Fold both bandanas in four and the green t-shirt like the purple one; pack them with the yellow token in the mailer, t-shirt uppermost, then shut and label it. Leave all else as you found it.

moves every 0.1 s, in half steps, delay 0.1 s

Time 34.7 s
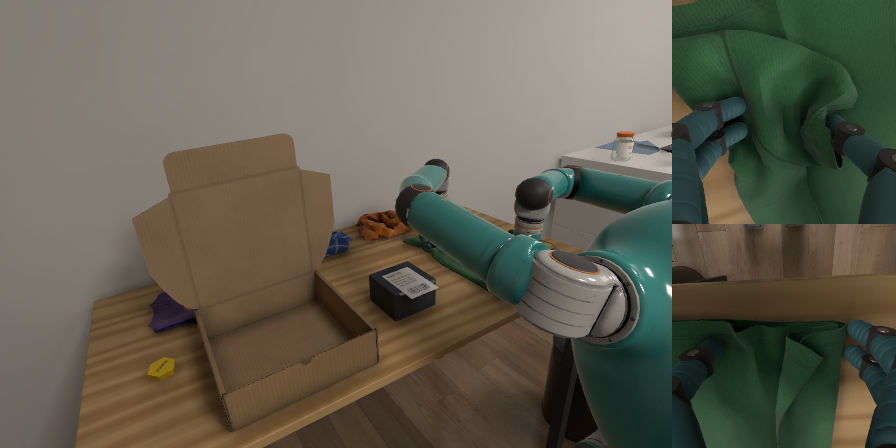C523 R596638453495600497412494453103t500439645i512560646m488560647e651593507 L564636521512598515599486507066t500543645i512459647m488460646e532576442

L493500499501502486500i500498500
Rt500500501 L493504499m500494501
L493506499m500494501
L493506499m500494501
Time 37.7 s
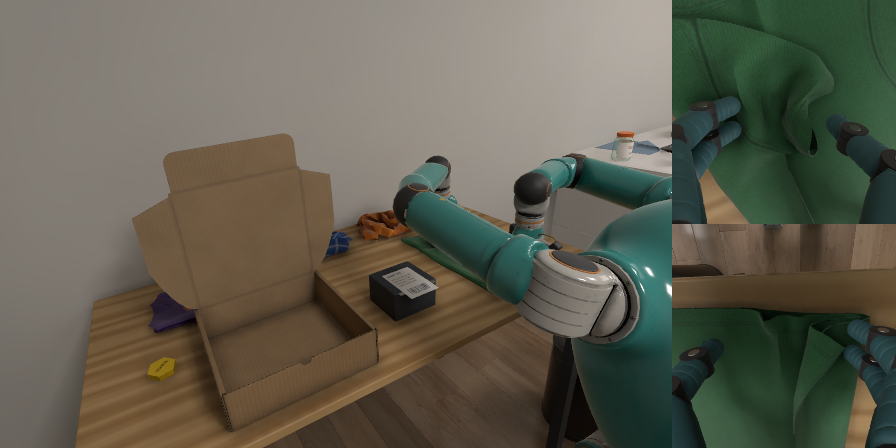C523 R601635456503600502412503453103t500440646i512560646m488560647e651585507 L569633519516598514598483507072t500545645i512456647m488455647e531576441

R517492509 L542500497497500504500
R518490508 L539500501497500504500
R518490508 L538502502
R518488508 L534500504
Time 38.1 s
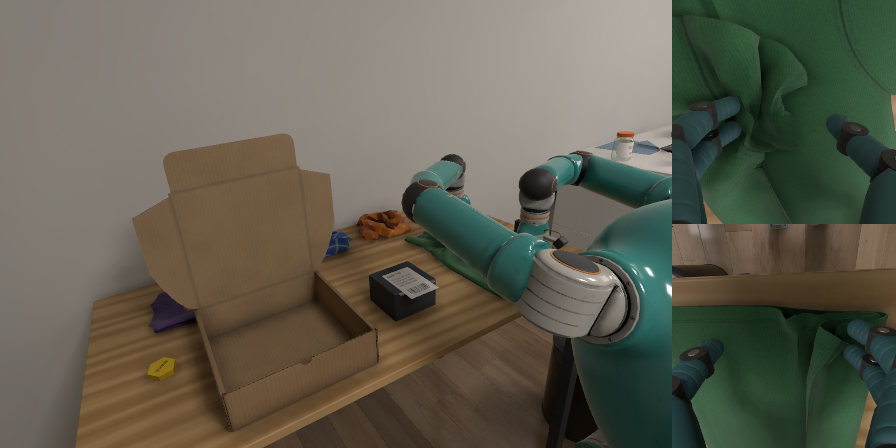C523 R605633458504600502412504453103t500440646i512560646m488560647e655584508 L577633518514598513599485507072t500545645i512456647m488455647e536575444

R520488507 L533498507
R521492509 L532498508
R524496510 L533500507
R526498513 L534500508
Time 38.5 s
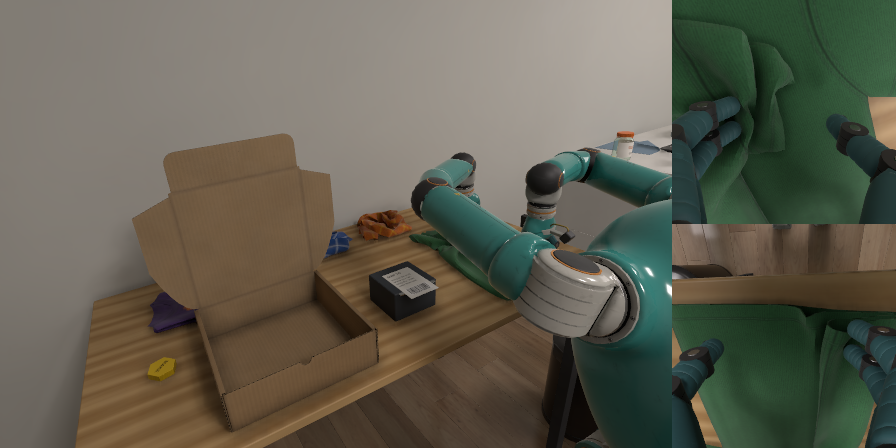C523 R609631460504600502412504453103t500440646i512560646m488560647e660583509 L584633520514598513599485507072t500545645i512456647m488455647e541575446

R527498515 L534500508
R529498516 L530498504500498500500
R530498517 L522496499
R531494519 L513492495499496503500
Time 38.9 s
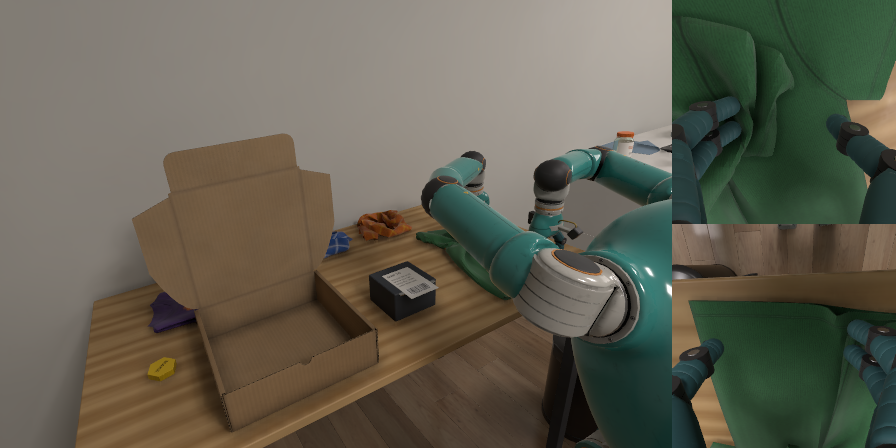C523 R615631463504600502412504453103t500440646i512560646m488560647e668582510 L591633521514598513599485508072t500545645i512456647m488455647e547575448

R532490521 L508488489497494504500
R533484523 L504480486497492502500
R532480525 L501474486497490502500
R532474528 L500468484497490504500
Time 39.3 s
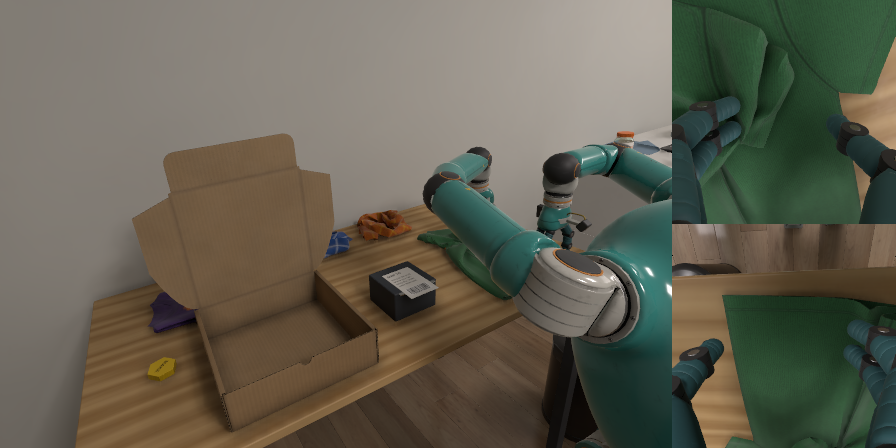C523 R622628468504600502412504453103t500440646i512560646m488560647e679581509 L593630519511599512598487513072t500545645i512456647m488455647e548573448

R531472531 L499466482497492504500
R527472528 L496466481497494502500
R524474526 L495468482497494502500
R519478522 L494472485
